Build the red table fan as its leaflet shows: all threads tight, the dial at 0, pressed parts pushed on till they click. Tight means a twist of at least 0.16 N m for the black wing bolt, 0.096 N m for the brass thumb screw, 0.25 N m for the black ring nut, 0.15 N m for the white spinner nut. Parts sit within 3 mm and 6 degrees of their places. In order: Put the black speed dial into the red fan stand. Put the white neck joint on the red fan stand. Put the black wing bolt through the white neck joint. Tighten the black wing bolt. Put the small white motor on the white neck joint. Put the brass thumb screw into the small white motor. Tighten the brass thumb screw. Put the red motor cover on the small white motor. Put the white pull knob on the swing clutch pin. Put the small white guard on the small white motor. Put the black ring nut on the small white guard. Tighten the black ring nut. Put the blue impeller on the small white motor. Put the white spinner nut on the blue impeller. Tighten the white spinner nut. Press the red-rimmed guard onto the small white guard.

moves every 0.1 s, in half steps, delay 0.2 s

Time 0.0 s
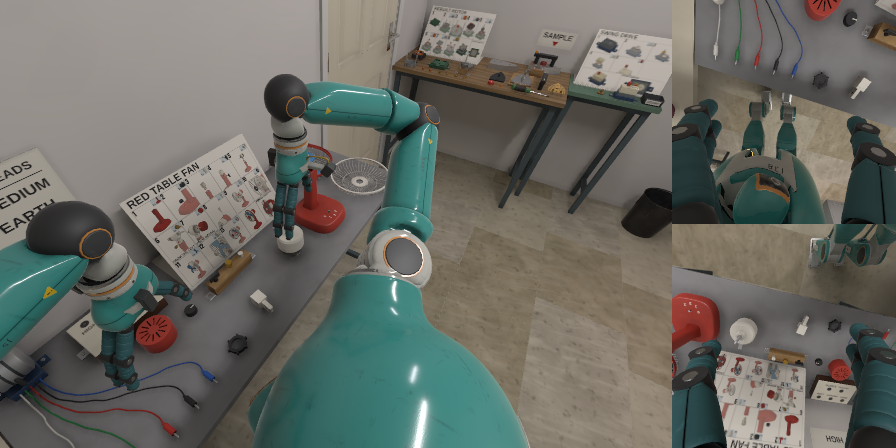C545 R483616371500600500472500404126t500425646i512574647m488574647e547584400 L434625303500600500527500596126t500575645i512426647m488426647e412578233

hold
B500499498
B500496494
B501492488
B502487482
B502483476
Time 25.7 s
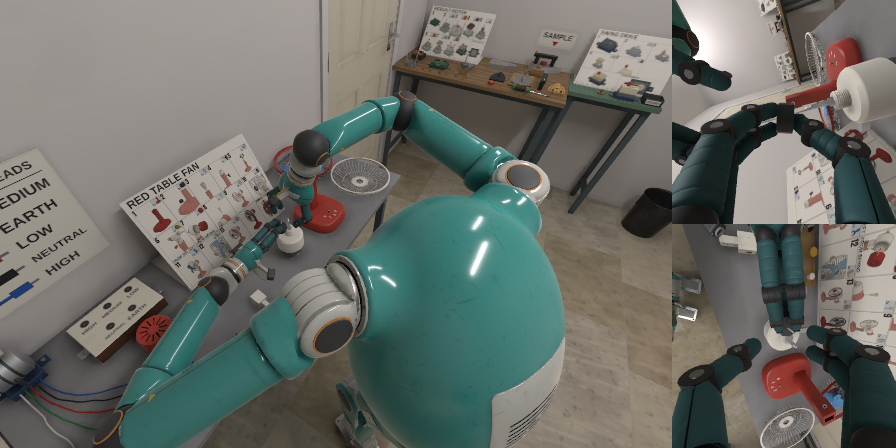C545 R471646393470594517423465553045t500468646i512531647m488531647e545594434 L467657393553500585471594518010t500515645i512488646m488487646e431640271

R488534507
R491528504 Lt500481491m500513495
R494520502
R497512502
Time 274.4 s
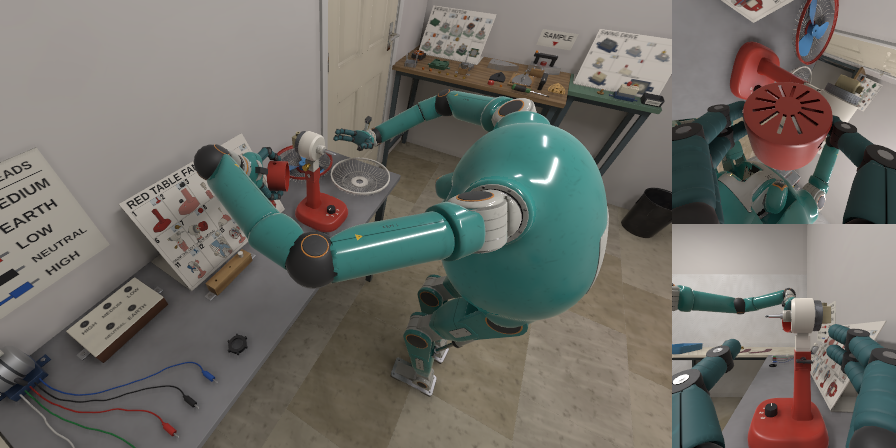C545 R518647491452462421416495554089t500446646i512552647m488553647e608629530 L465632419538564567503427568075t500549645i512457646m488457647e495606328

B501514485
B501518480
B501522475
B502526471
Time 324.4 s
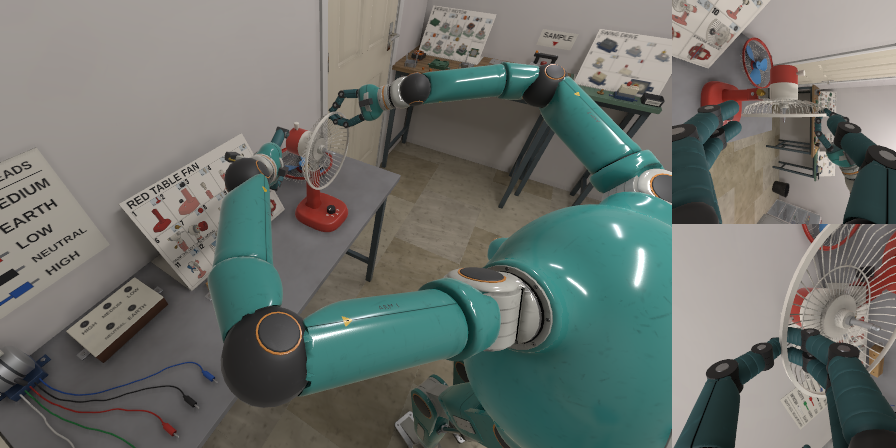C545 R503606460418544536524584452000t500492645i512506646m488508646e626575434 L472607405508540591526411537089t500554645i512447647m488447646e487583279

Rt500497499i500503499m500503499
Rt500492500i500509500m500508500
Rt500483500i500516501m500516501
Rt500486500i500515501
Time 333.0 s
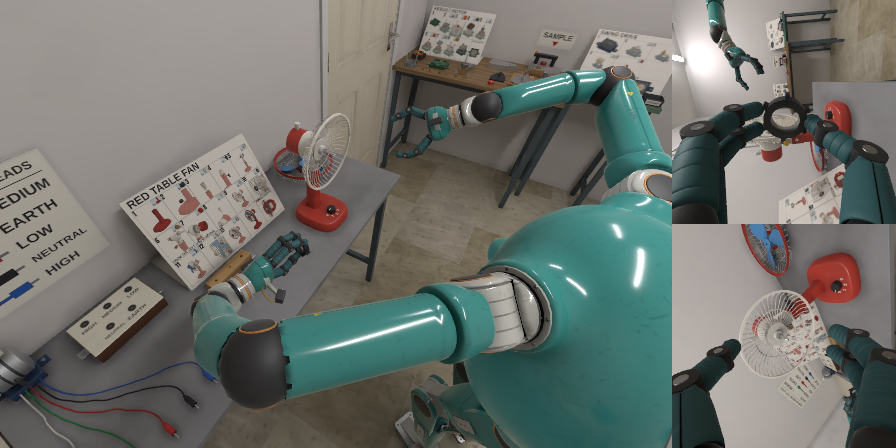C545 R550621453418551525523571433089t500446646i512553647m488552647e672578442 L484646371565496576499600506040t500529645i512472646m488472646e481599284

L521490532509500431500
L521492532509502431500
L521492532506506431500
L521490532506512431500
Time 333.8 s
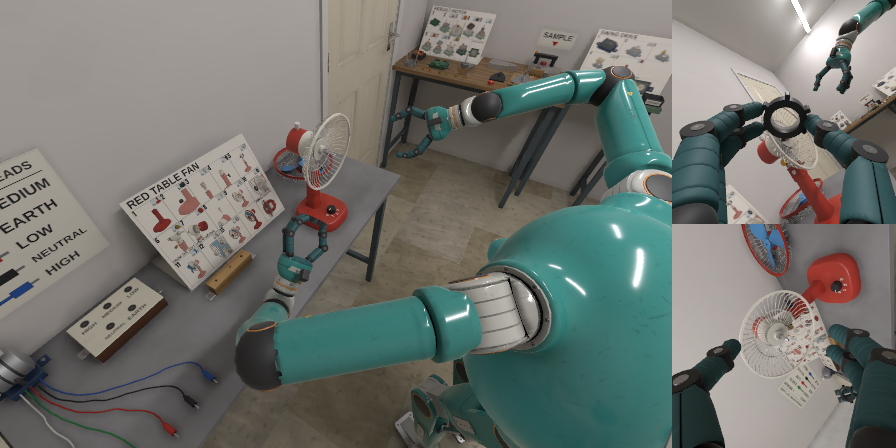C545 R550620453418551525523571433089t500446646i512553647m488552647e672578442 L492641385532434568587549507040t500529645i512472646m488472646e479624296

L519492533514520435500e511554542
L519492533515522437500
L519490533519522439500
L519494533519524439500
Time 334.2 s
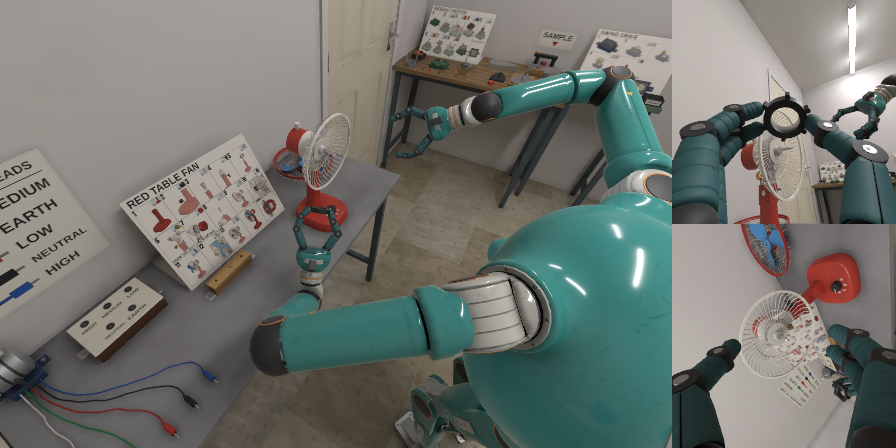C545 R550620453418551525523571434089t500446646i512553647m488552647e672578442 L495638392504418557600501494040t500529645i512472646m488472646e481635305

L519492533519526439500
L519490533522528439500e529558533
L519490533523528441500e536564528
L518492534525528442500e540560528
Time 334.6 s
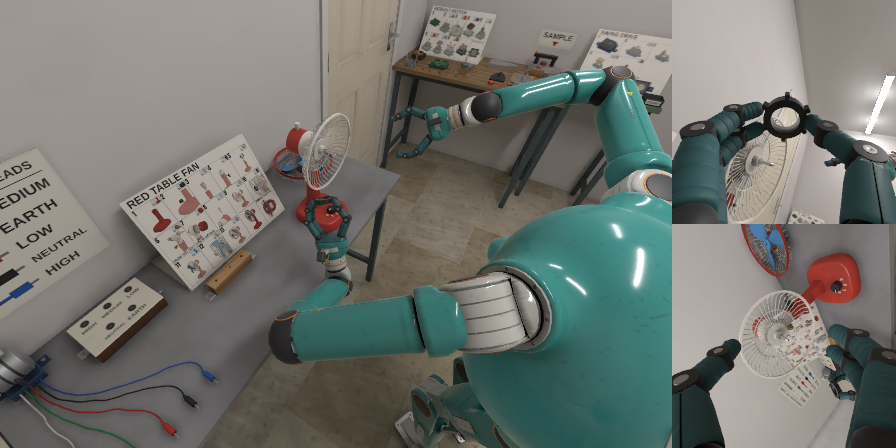C545 R550620454418551525523571433089t500446646i512553647m488552647e672578442 L499636399474415546586458471040t500529645i512472646m488472646e487648314

L516490535525530442500
L517492537526532444500
L518492539527532445500
L518490541529530444500
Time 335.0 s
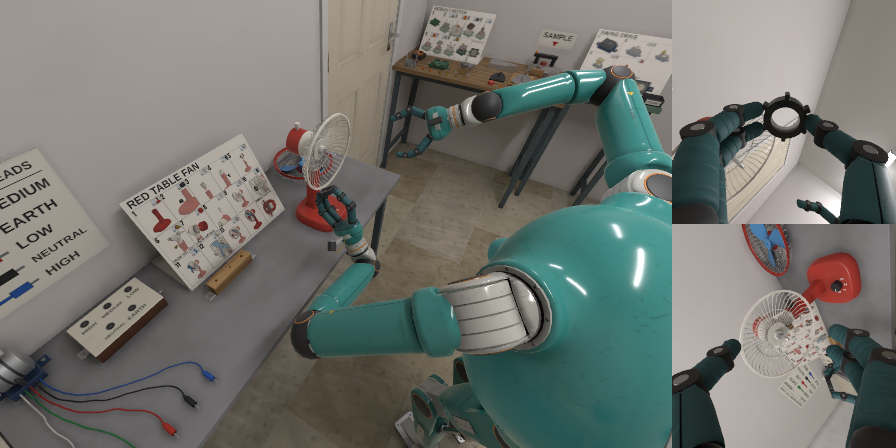C545 R550620453418551525523571434089t500446646i512553647m488552647e672578442 L502635406447425539551435444040t500529645i512472646m488472646e496659321

L518490541529530444500e546538538
L516492543530532446500e549536536
L515492544530530446500e544524540
L516490545531528445500m500518495e542514546
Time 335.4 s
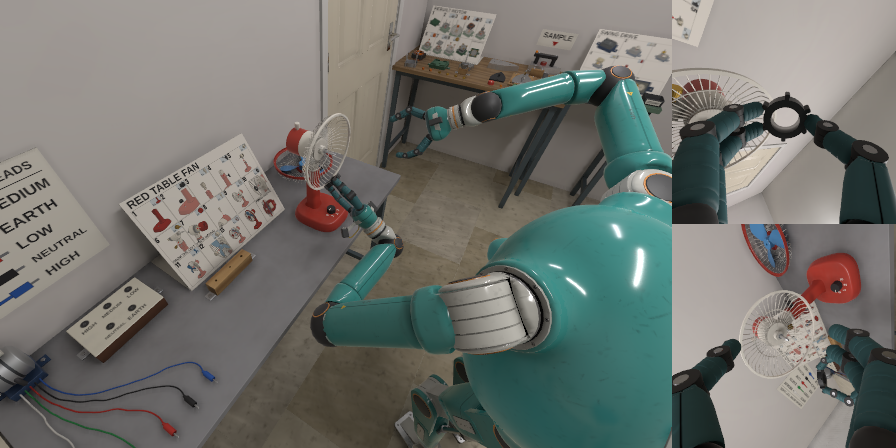C545 R550620454418551525523571433089t500446646i512553647m488552647e672578442 L505633416428443539507438422040t500529645i512472646m488472646e506667331

L517494550531528445500e543512548
L516496553531526445500e544510547
L515496554531524445500e547506547
L513496558529520444500e548502549
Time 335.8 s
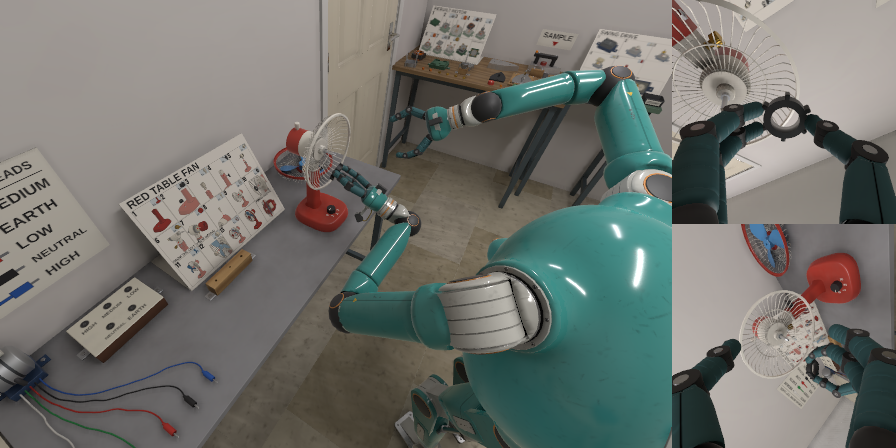C545 R550620454418551525523571433089t500446646i512553647m488552647e672578442 L509632427417466545468464413040t500529645i512472646m488472646e515670341

L511500559527516445500e548498549
L510500555524514452500e544494542
L507502547519510461500e535494534
L504504532511506472500e525494524
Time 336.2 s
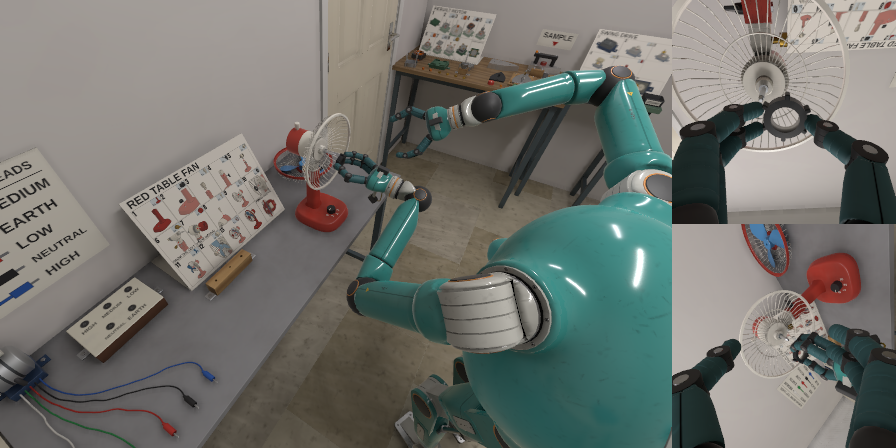C545 R550620454418551525523571434089t500446646i512553647m488552647e672578442 L511632441415493552448503415040t500529645i512472646m488472646e526670351

L504502519507504482500e515496514
L502498509
L500502503500502497500
hold
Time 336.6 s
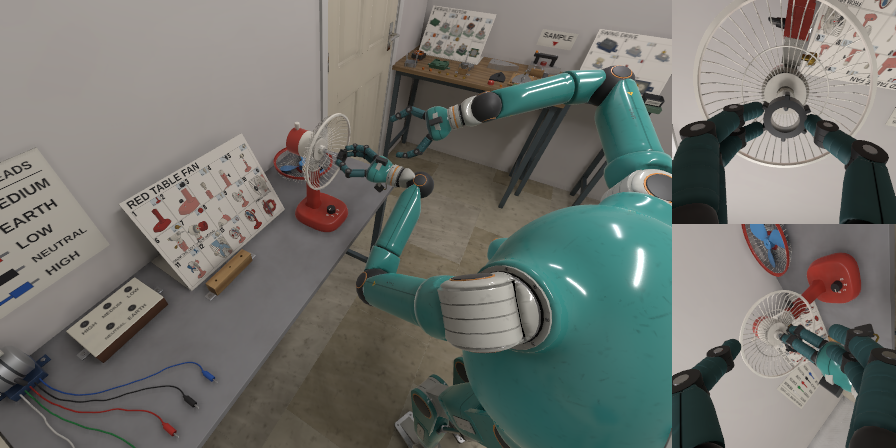C545 R550620453418551525523571434089t500446646i512553647m488552647e672578442 L512633444416500554447513416040t500529645i512472646m488472646e530668355

hold
hold
hold
L486500508
L470498517
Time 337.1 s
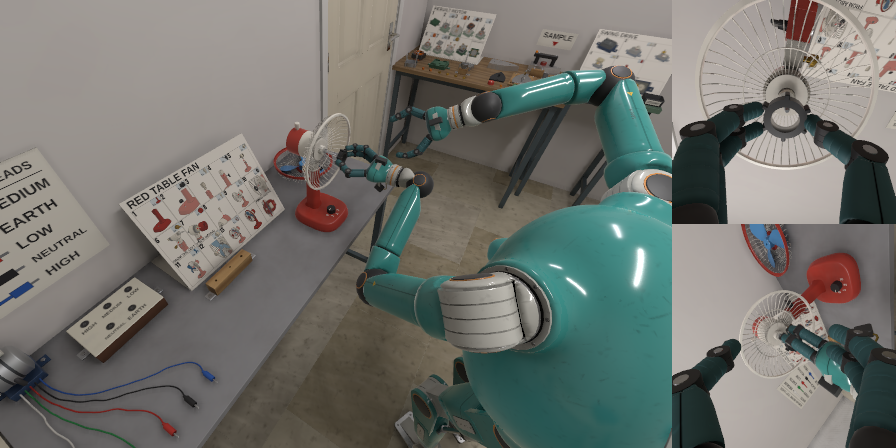C545 R550620453418551525523571433089t500446646i512553647m488552647e672578442 L512633444416500554446513417040t500529645i512472646m488472646e530669355

L464498519
L466500518
L466498518e503502500
L467498516501502502500e504502502
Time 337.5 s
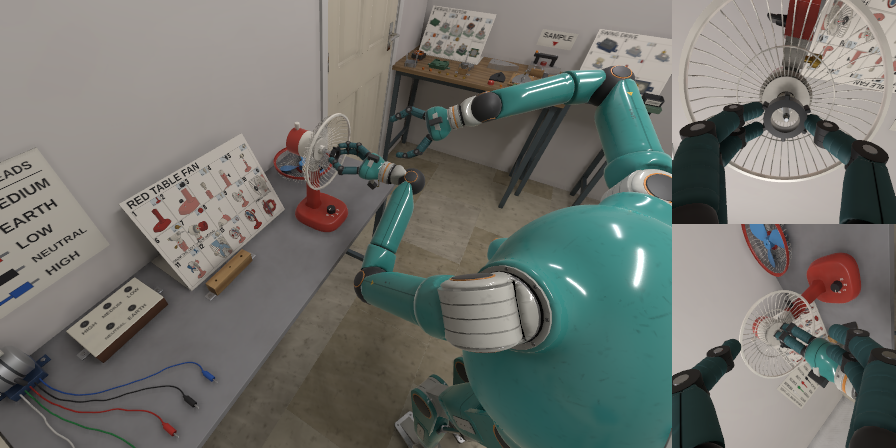C545 R550620453418551525523571434089t500446646i512553647m488552647e672578442 L505633448416500554447513417040t500529645i512472646m488472646e528667356

L481500511
hold
L500500500
hold
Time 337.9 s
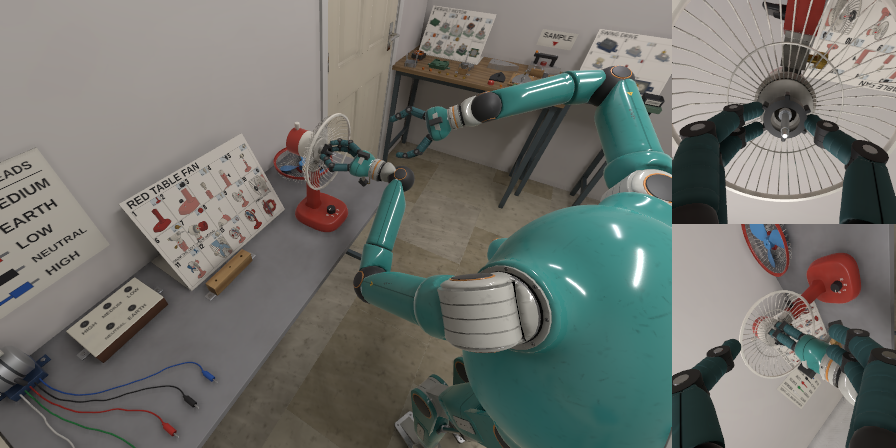C545 R550620453418551525523571434089t500446646i512553647m488552647e672578442 L500633451416500555446514417040t500529645i512472646m488472646e528667356

hold
L498500501
L496500501
L492498503
L494500505
L494500505
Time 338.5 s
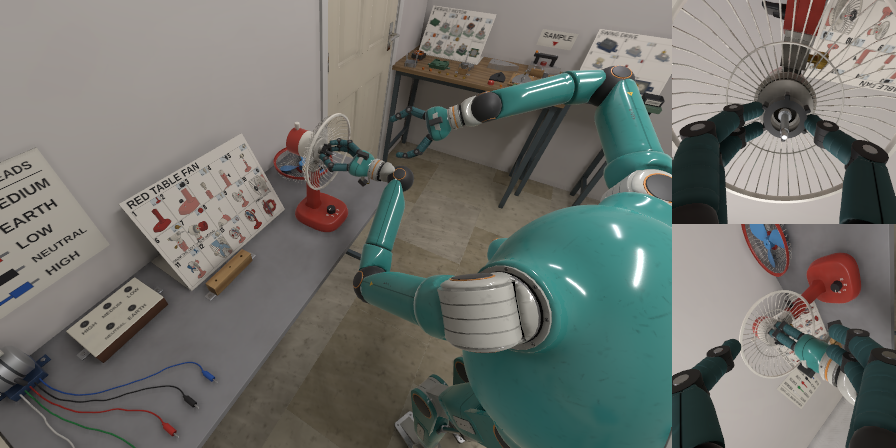C545 R550620453418551525523571434089t500446646i512553647m488552647e672578442 L500633451416500555446514417040t500529645i512472646m488472646e528667356

L494500505
L494498502
hold
L500500500
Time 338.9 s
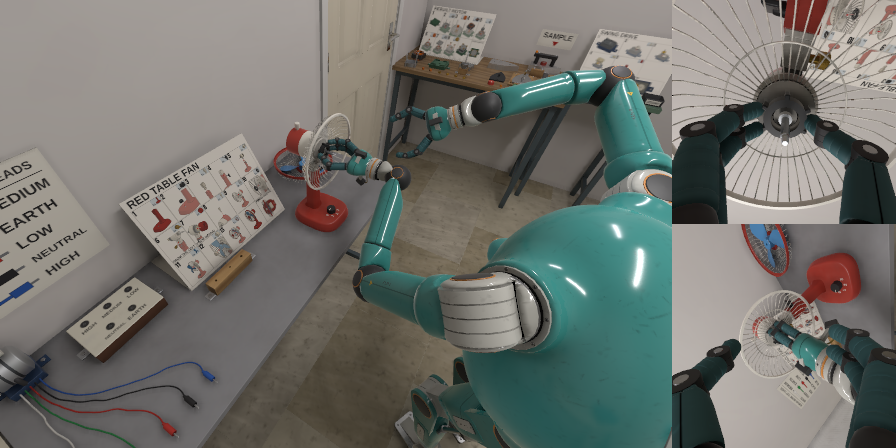C545 R550620454418551525523571433089t500446646i512553647m488552647e672578442 L498633452416500555446514417040t500529645i512472646m488472646e527667356

hold
L500502500499500498500t500480494m500520494
L498502501
L495502504
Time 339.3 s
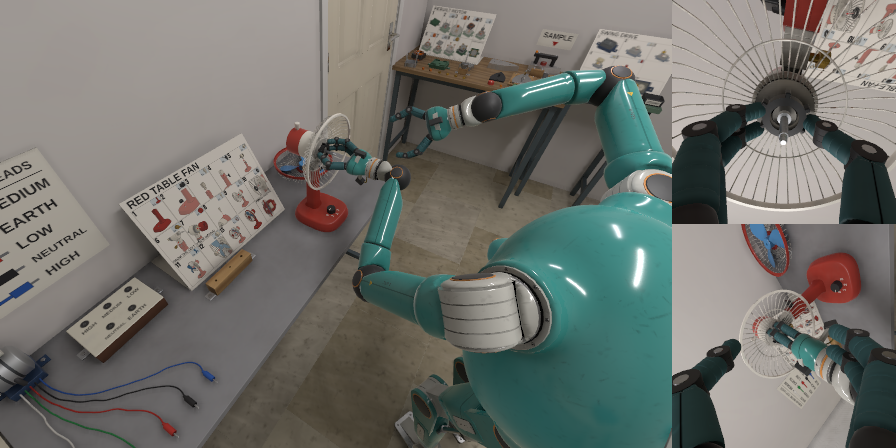C545 R550620453418551525523571434089t500446646i512553647m488552647e672578442 L498632452416500555446514417038t500528645i512475646m488472646e527666356

hold
hold
L500502503462500523500e478486501
L498502504423500547500
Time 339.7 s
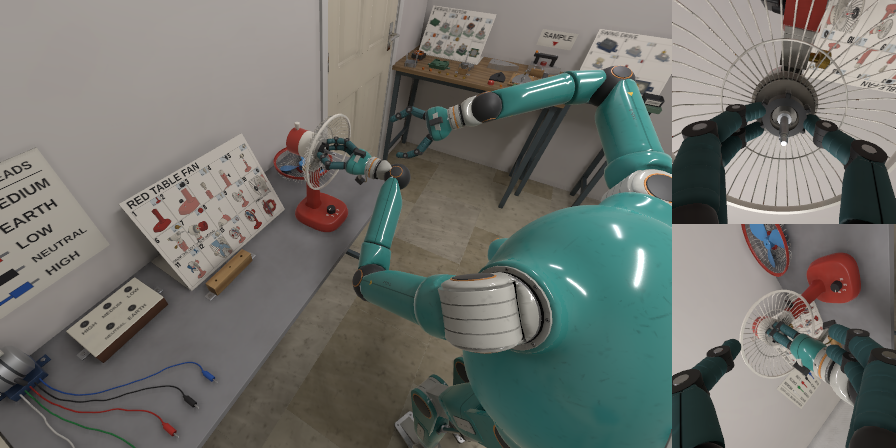C545 R550620453418551525523571434089t500446646i512553647m488552647e672578442 L498632452416500555446514417038t500528645i512475646m488472646e527666357

L497504502410500554500t500481495i500513497m500518495e458468504
L498504501410500554500
L497504502409500555500e458462504
L497504502409500555500
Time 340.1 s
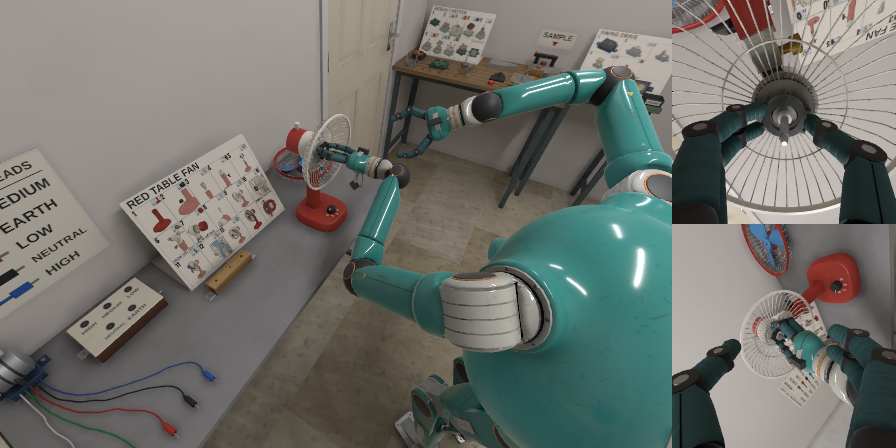C545 R550620453418551525523571434089t500446646i512553647m488552647e672578442 L498633453416501554455444431038t500528645i512475646m488472646e519660358

L496502501410500554500t500482494i500511497m500517495e475474503
L496502501410500554500t500483495i500510498m500516496e490488503
L497502500409500555500e498500501
L497502500416500552500m500515496
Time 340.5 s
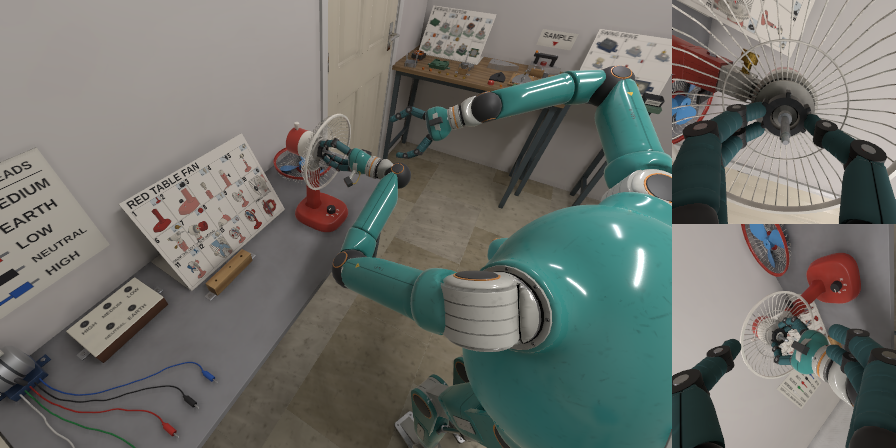C545 R550620453418551525523571433089t500446646i512553647m488552647e672578442 L498633453416502554489402486038t500528645i512475646m488472646e514654359

L497502500449500532500t500484496e496494501
L497500500483500510500i500509498
L500500500t500487497i500507498m500513497
Lt500489497i500506498m500511497
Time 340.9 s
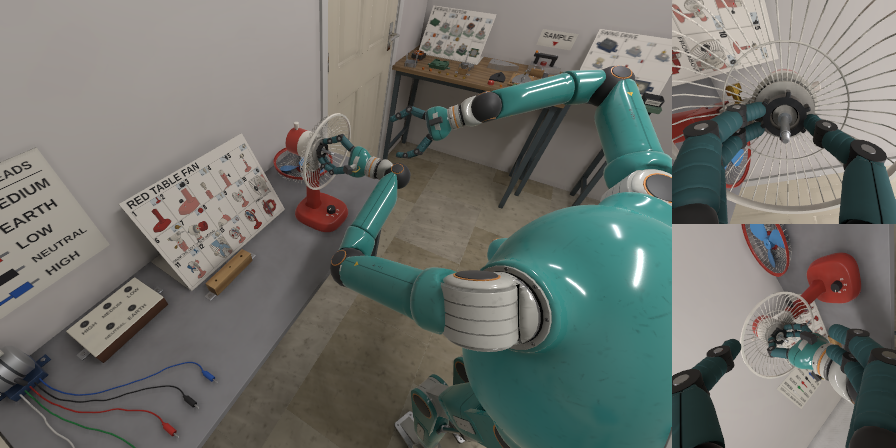C545 R550620453418551525523571434089t500446646i512553647m488552647e672578442 L498633453415502553514404526038t500529646i512475646m488472646e513654359

L498500501494500505500t500490498i500505499
L501500502459500525500m500510498
L501502502423500547500e473462507
L500500500407500556500t500489497i500506498m500511497e479470505
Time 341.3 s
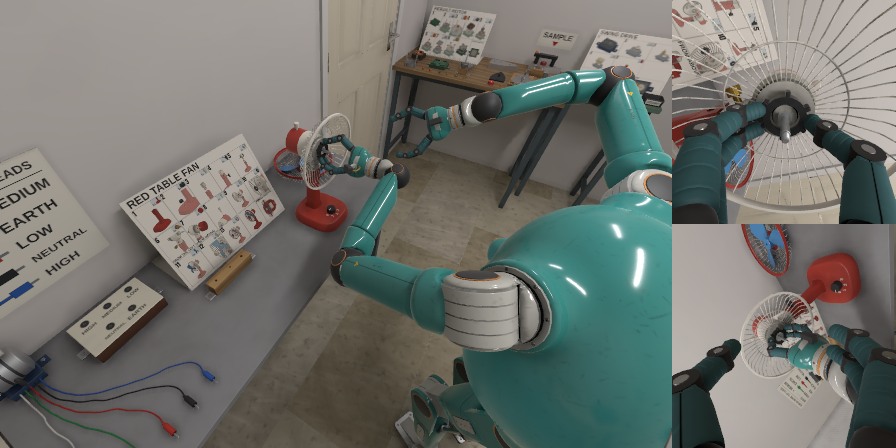C545 R550620453418551525523571433089t500446646i512553647m488552647e672578442 L498634453415502553522410538038t500528646i512474646m488472646e513652359

L499500498407500556500t500488497i500508498m500512497e496492501
L503500500407500556500t500490497i500507498m500511497e503502500
L503500500407500556500t500492498i500505499m500509498e503502500
L503500500407500556500t500491497i500506498m500510497e496494501
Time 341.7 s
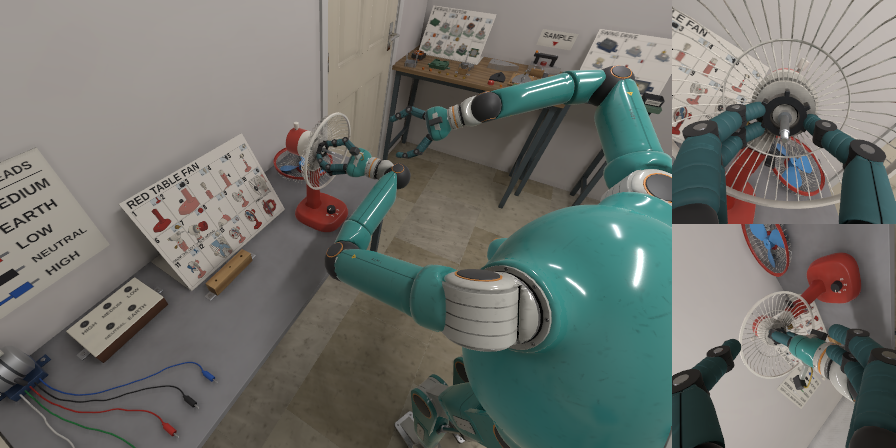C545 R550620453418551525523571433089t500446646i512553647m488552647e672578442 L498634453415501552551481584038t500528646i512474646m488472646e510649360

L502498499408502558500t500489497i500507498m500512497e493490500
L502498499407502556500t500486496i500509498m500513497e494494499
L502498499407500556500t500485496m500514497e496494501
L501498502408500558500i500509498e491486502
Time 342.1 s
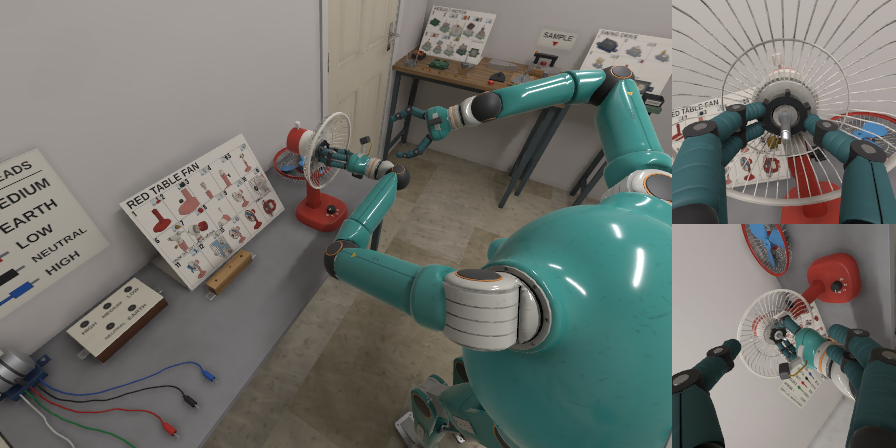C545 R550620453418551525523571434089t500446646i512553647m488552647e672578442 L498634453415500553545551573038t500528645i512475646m488473646e509648360

L501498502408500558500e491488502
L500498500407500556500t500486496m500513496e494494499
L501500502407500556500e497498500
L500500503424500546500t500488497i500508498m500512497e497496500
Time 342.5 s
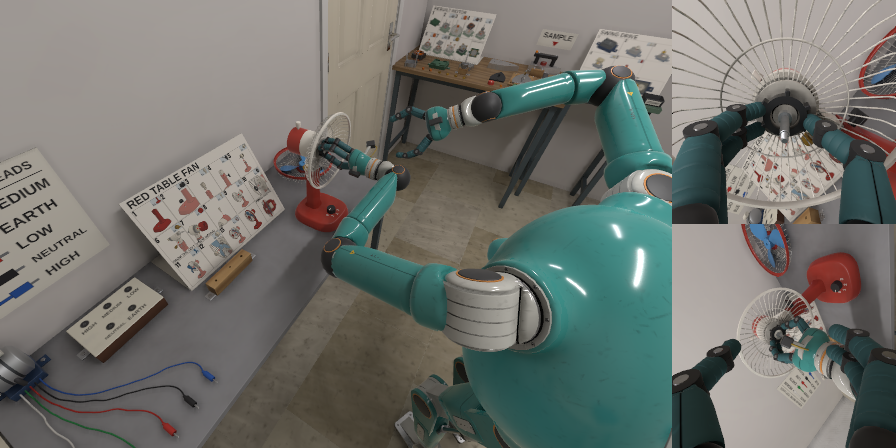C545 R550620453418551525523571433089t500446646i512553647m488552647e672578442 L498634453415499553510598519037t500528645i512474646m488473646e508646360

L500500503461500524500
hold
hold
hold
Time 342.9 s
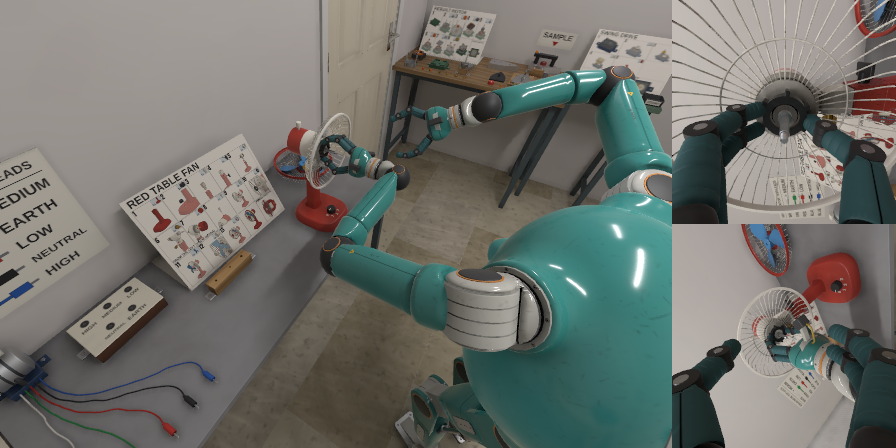C545 R550620453418551525523571434089t500446646i512553647m488552647e672578442 L498633453416499554488598484037t500528645i512474646m488473646e507645360

L498502501t500493499i500504499m500507499e503508498
Lt500499500i500501500m500501500e505514496
L497504500497500500500t500501500i500499500m500499500
Lt500503500i500497500m500498500e506512495
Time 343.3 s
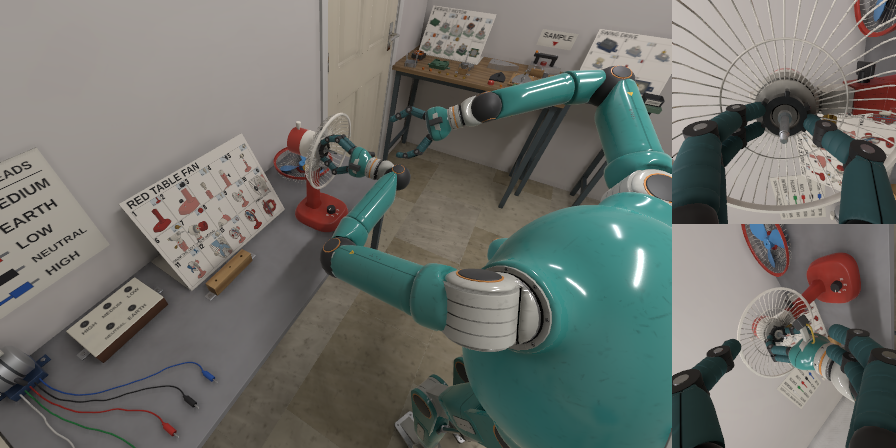C545 R550620453418551525523571433089t500446646i512553647m488552647e672578442 L498633453416499554489598484039t500528646i512474646m488472646e508646360

L496504501497500500500t500504500i500497500m500497500
L497504502496500501500t500508500i500492500m500493500e508514497
L497504502496500501500t500508500i500489500m500490500e510516497
L498502501503500498500i500489500m500491500e515522497
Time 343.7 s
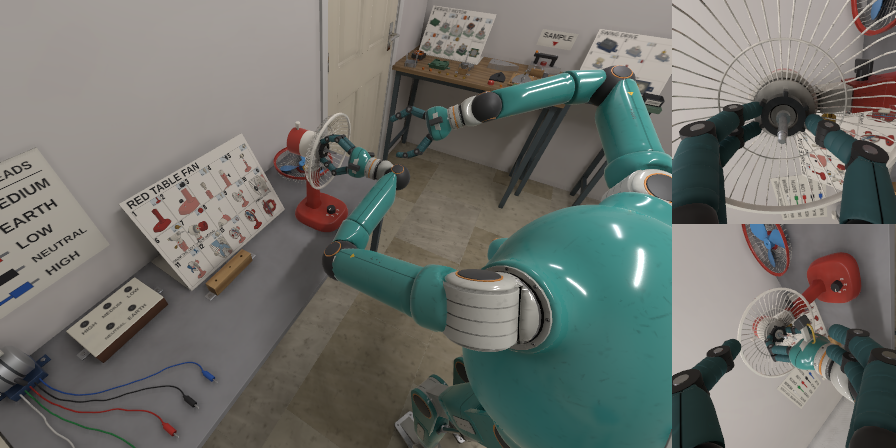C545 R550620453418551525523571434089t500446646i512553647m488552647e672578442 L497634453416500554488598481047t500533646i512469647m488468646e509648359

L500500500539500476500m500496500e535546494
L500502500579500452500i500499500m500501500
L500500500596498442500t500501500m500502500
L500498500598498441500i500502500
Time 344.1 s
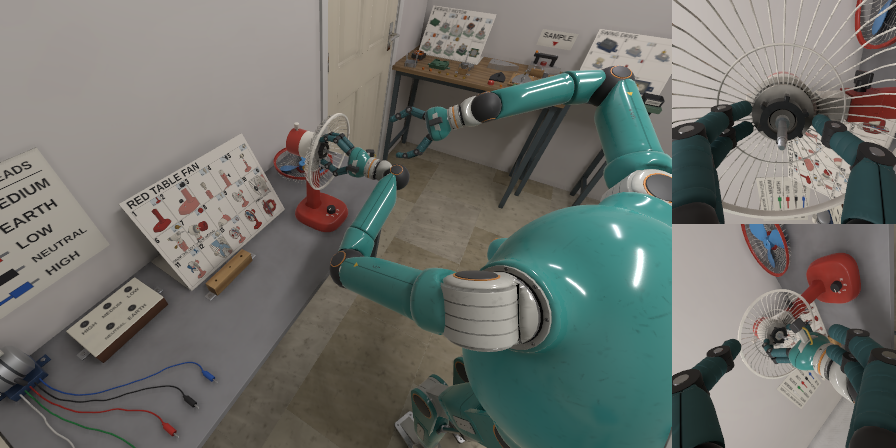C545 R550620454418551525523571433089t500446646i512553647m488552647e672578442 L497634453416501554508599510061t500538646i512460647m488461646e516657358

L500500500596500442500e543532498
L500498500598500441500i500501500
L500498500598498441500
L500500500596498442500e544524500
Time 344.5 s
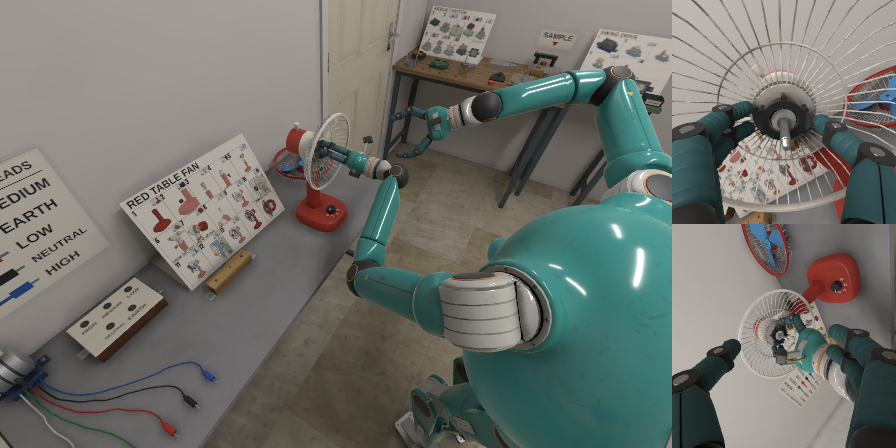C545 R550620453418551525523571434089t500446646i512553647m488552647e672578442 L497633453416501554546554571060t500539646i512461647m488462646e526665357

L500500500597498443500
L500498500599500442500
L502498499598500441500e546514501
L502498499598498441500
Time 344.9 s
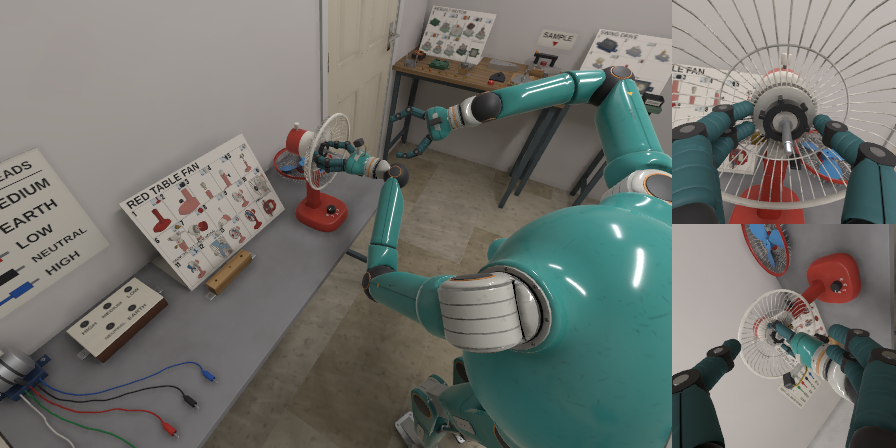C545 R550620453418551525523571433089t500446646i512553647m488552647e672578442 L497633453416500554551470581060t500539646i512462647m488462646e537670357

L500498500598498441500
L500502500598500441500e541510502
L500500500598500441500
L499500498598498441500e531502502
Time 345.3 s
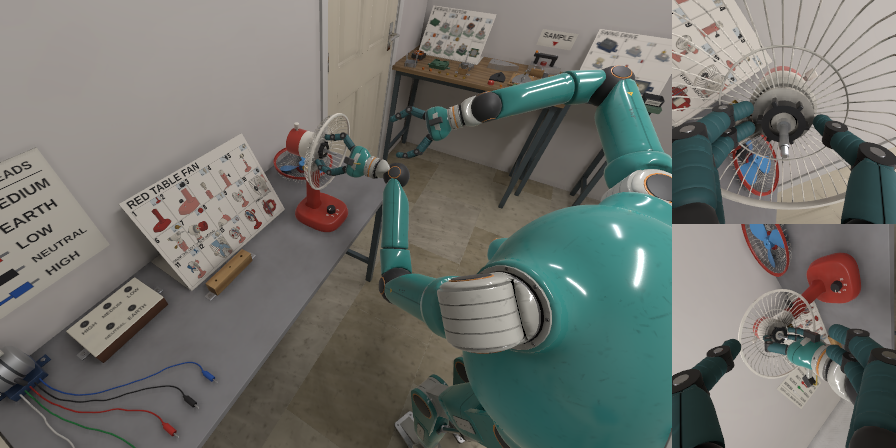C545 R550620454418551525523571433089t500446646i512553647m488552647e672578442 L497633453415500553520408532060t500539646i512462647m488462646e547672358

L499498498598498441500
L499500498596500442500e534500502
L500502500595500440500
L500500500597500439500
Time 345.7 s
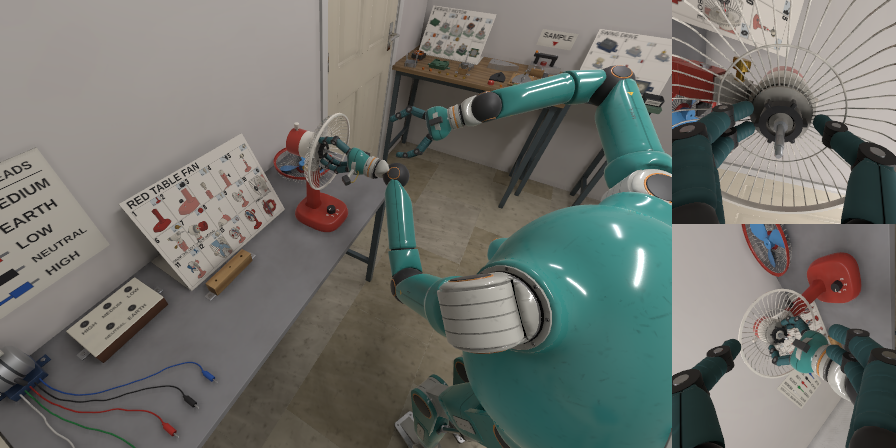C545 R550620453418551525523571434089t500446646i512553647m488552647e672578442 L496632452416500553475411461060t500539646i512462647m488462646e554672358

L502500499598498441500e522498503
L500502497598498441500t500496500i500504500m500504500e506502501
L497502500597500439500t500488500i500512500m500512500e503502500
L498500501590500444500t500488500i500512500m500512500e501500502
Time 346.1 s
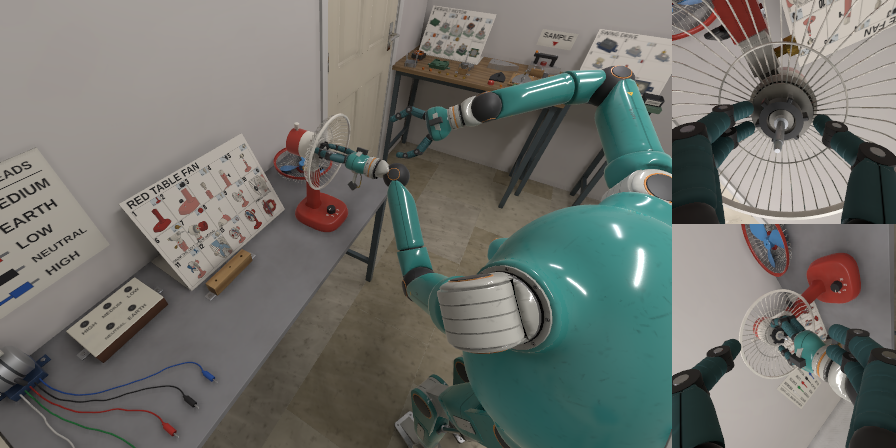C545 R550620453418551525523571433089t500446646i512553647m488552647e672578442 L496633452415500553448478417059t500539646i512462647m488463646e560672359

L501498502557498466500t500498500i500501500m500501500
L500500500t500495498i500503499m500503499
Lt500486495i500509497m500509497
Lt500482493i500514496m500513496
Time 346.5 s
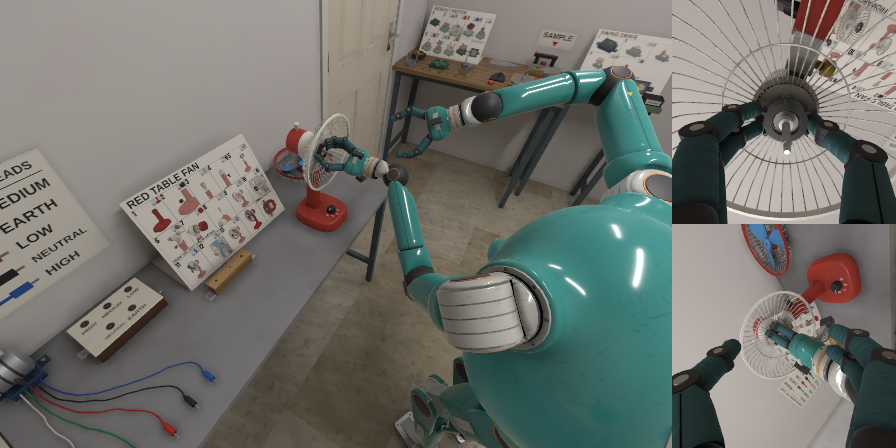C545 R550620453418551525523571434089t500446646i512553647m488552647e672578442 L496633452415500553449529419044t500530646i512469647m488470647e561672359

Lt500484495m500513497
Lt500481494i500517496m500519495
hold
L502500499492500503500
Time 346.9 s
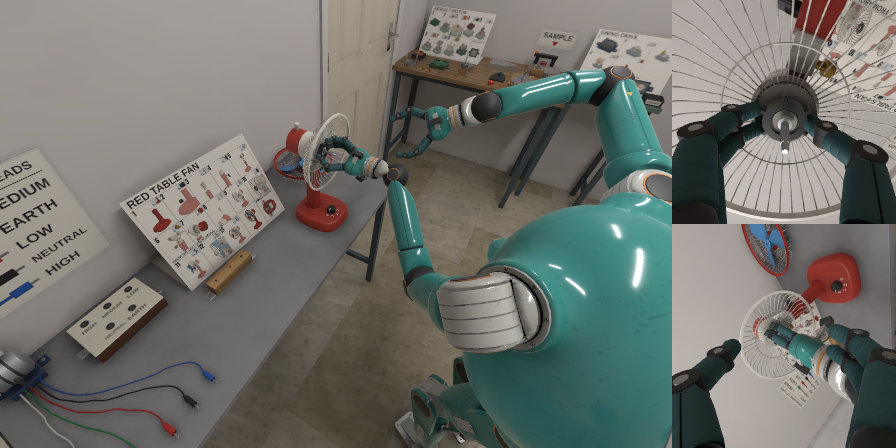C545 R550620454418551525523571433089t500446646i512553647m488552647e672578442 L496633452415500553449528419040t500527644i512470646m488470646e561672359

L502500499459500525500
L500500500423500547500e464504494
L499500498407500556500
L499500498404500558500
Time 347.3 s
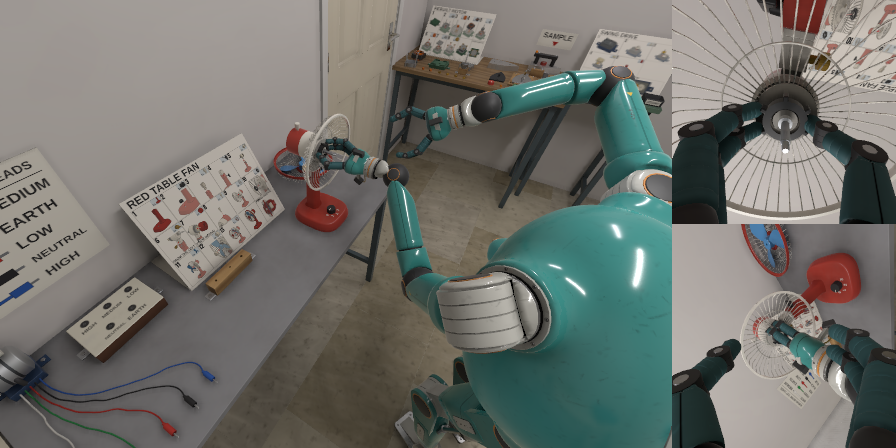C545 R550620454418551525523571433089t500446646i512553647m488552647e672578442 L496633453415500553447493416040t500528644i512471646m488471646e557672359

L500500500405500560500
L500498500407502559500
L500498500404502558500
L500496500402500559500
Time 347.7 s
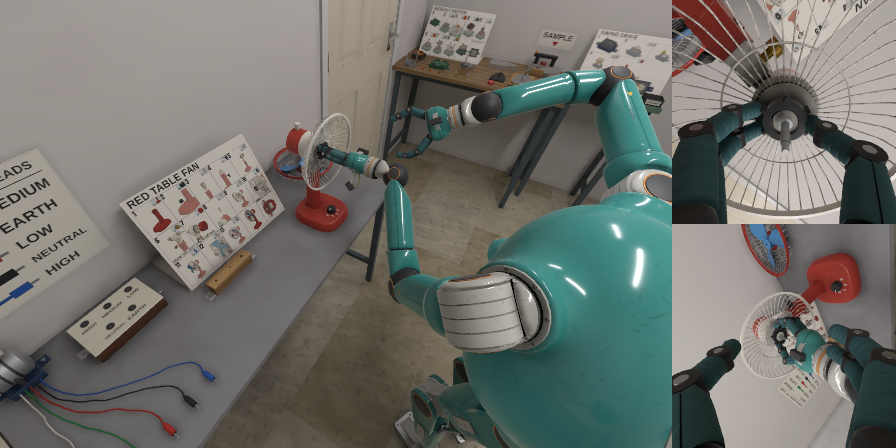C545 R550620454418551525523571433089t500446646i512553647m488552647e672578442 L496633453416500554467421449040t500527644i512471646m488471646e549672358

L500496500403500561500e453490497
L502496499403502561500
L503498500403502561500e450486497
L503498500403500561500
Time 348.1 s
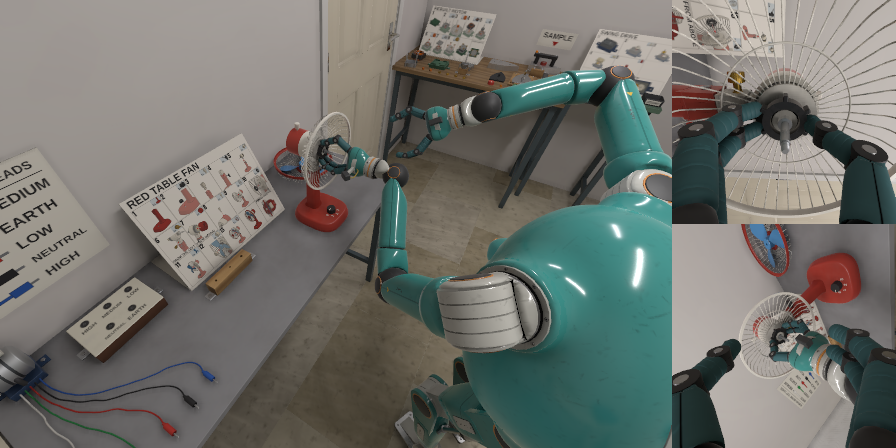C545 R550620454418551525523571434089t500446646i512553647m488552647e672578442 L497633453416501554516405528039t500527644i512471646m488471646e540671357

L501498502403500561500e453480500
L501498502402502559500
L500498500402502559500e450474500
L500498500402502559500
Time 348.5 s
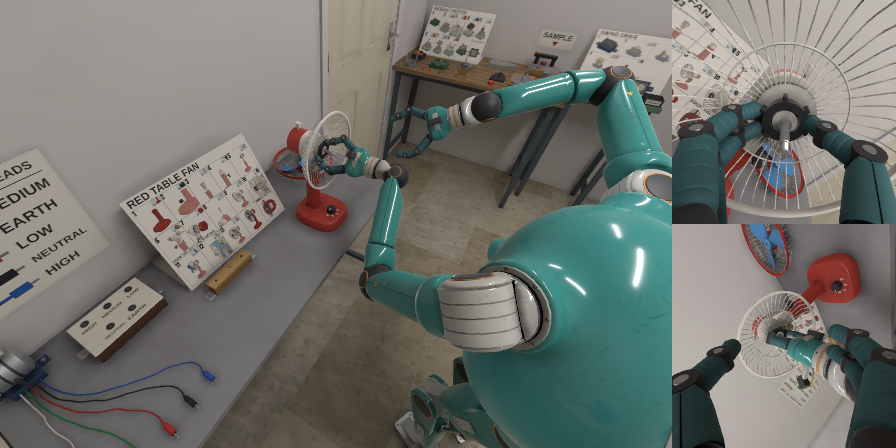C545 R550620454418551525523571434089t500446646i512553647m488552647e672578442 L497633453415500553547454575039t500527644i512471646m488471646e529667357

L500500500402500559500
L500502500404500558500e454466502
L500502500402500559500
L499502498402500559500
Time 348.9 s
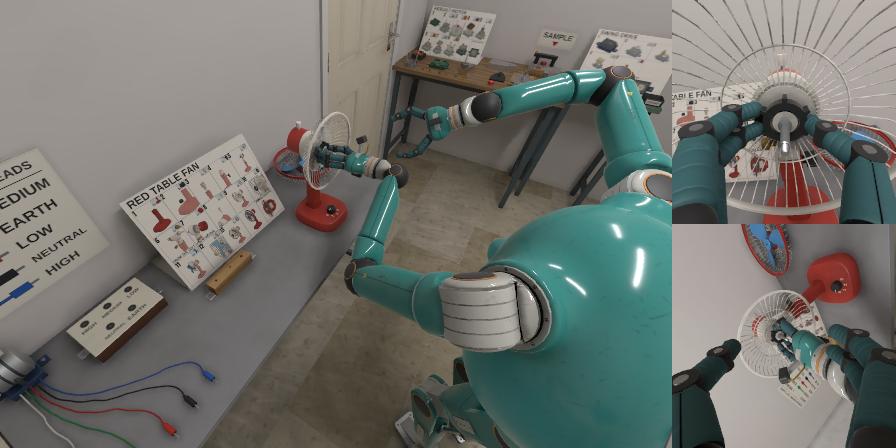C545 R550620453418551525523571433089t500446646i512553647m488552647e672578442 L497633453415500553549538578039t500527644i512471646m488472646e519660358

L500502500401502558500e458456504
L500502500401502558500
L498502501404500558500
L498504501409500555500
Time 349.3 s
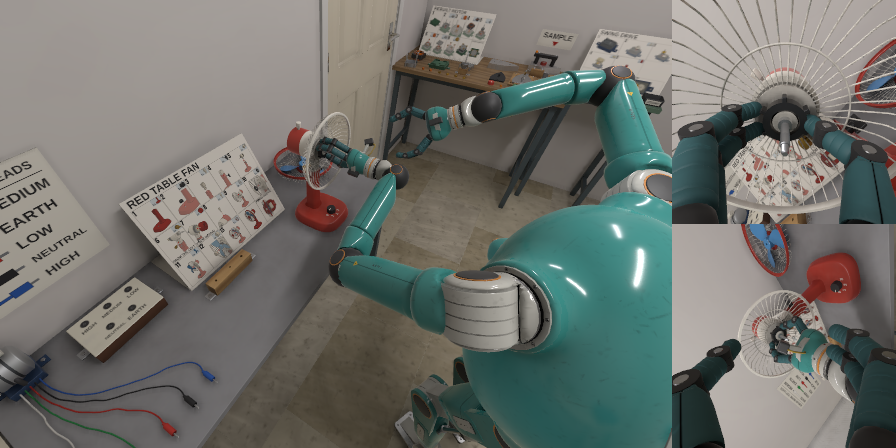C545 R550620453418551525523571434089t500446646i512553647m488552647e672578442 L497633453416500554516595526039t500527644i512470646m488472646e510650359

L498502501437500536500
Lt500481495i500520495m500514497
L499502498
L499502498499498498500
